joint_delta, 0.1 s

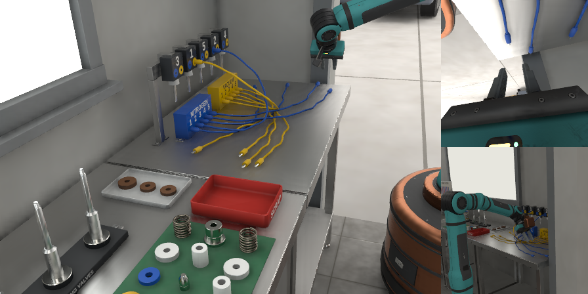R joints -24 -5 116 -39 83 114, 565 68 914, 11 -63 -77, 99 17 1, 31. Camera 89 1572 1349, 49 -76 -44, -85 -52 -6

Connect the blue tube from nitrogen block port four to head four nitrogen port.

R506527519515501575500
